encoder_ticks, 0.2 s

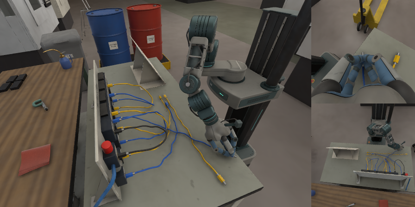R joints 24 -73 45 104 -40 16 74, 322 384 41, -38 50 -78, 89 -2 -45, 2, tips 0 -7 158, 9 0 159, 0 14 160, -14 0 160. Torso joints 588. Base. Camera 693 653 632, -18 -74 -65, -96 28 -6
2318,1212,2564,3236,1596,2226,2891,2,0,-7,158,9,0,159,0,14,160,-14,0,160,588,0,0,2048

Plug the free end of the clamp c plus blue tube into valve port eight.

2322,1211,2537,3246,1592,2240,2901,0,0,22,139,-32,0,125,0,-28,126,28,0,127,589,0,0,2048
